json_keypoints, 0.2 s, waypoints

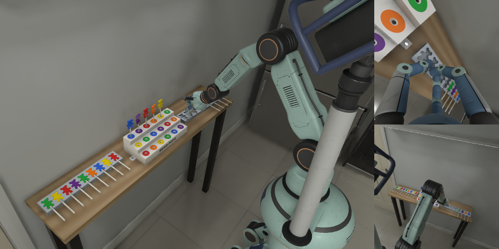R 596 -99 85, 65 -12 -75, 28 -88 38, 12, tips 0 -17 146, -6 -4 134, -15 9 147. Base. Camera -58 828 908, 44 -63 -64, -77 -63 9
{"arm": {"points": [518.1, -84.9, 175.7, 591.5, -85.1, 79.4, 600.3, -113.4, 91.5], "thumb": [0.0, -17.3, 146.4], "index": [-6.1, -3.5, 133.7], "middle": [-15.3, 9.0, 146.8]}, "base": [0.0, 0.0, 0.000]}

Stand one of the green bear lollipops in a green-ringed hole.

{"arm": {"points": [535.2, -144.2, 176.4, 582.5, -145.1, 65.0, 592.8, -173.6, 74.1], "thumb": [0.0, -16.6, 146.7], "index": [-6.1, -3.6, 133.8], "middle": [-14.7, 9.0, 146.4]}, "base": [0.0, 0.1, 0.000]}
